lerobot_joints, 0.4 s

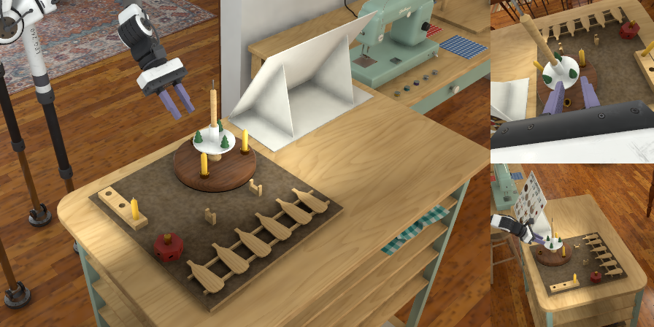R joints -75 106 91 119 114 44 -52, 817 85 158, 75 -12 -65, -16 -99 0, 31. Torso joints 650. Base. Camera 1611 -748 947, -45 62 -64, 80 60 2
{"j1.pos": -75.3, "j2.pos": 105.6, "j3.pos": 91.0, "j4.pos": 118.8, "j5.pos": 114.3, "j6.pos": 43.6, "j7.pos": -52.2, "grip.pos": 28, "t1.pos": 649.9, "forward.pos": 0.0, "left.pos": 0.0, "turn_left.pos": 0.0}

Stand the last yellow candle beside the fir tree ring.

{"j1.pos": -57.2, "j2.pos": 104.4, "j3.pos": 93.0, "j4.pos": 118.3, "j5.pos": 126.8, "j6.pos": 57.1, "j7.pos": -73.7, "grip.pos": 28, "t1.pos": 648.5, "forward.pos": 0.0, "left.pos": 0.0, "turn_left.pos": 0.0}
